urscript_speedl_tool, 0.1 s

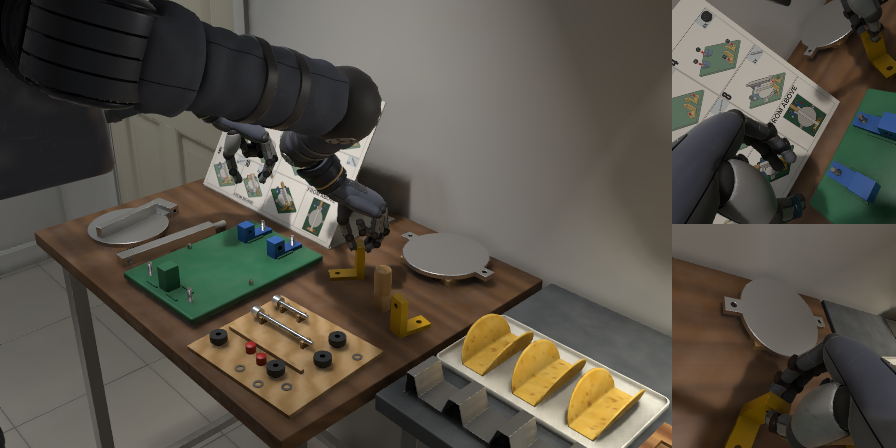R 48 630 1157, 0 100 0, 99 0 11, 11, tips 15 31 125, 24 57 126, 7 57 126, -10 40 66, -21 39 59. L -163 567 1309, 0 100 0, -97 0 -23, 29, tips 15 -25 124, 24 -69 126, 6 -69 126, -10 -40 66, -21 -39 59. Base. Camera 699, 0 46 89, 100 0 0

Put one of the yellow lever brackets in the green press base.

speedl(in_tool([0.000, 0.000, 0.000, 0.00, 0.00, 0.00]), a=5) # right
rq_move(255) # right
set_thumb([-0.001, 0.023, -0.011]) # right
set_index([-0.002, -0.010, -0.005]) # right
set_middle([0.000, 0.000, 0.000]) # right
set_ring([0.000, 0.000, 0.000]) # right
set_little([0.000, 0.000, 0.000]) # right
speedl(in_tool([0.000, 0.000, 0.000, 0.00, 0.00, 0.00]), a=5) # left
rq_move(176) # left
set_thumb([0.000, 0.000, 0.000]) # left
set_index([0.000, 0.000, 0.000]) # left
set_middle([0.000, 0.000, 0.000]) # left
set_ring([0.000, 0.000, 0.000]) # left
set_little([0.000, 0.000, 0.000]) # left
set_base([0.000, 0.000, 0.00])
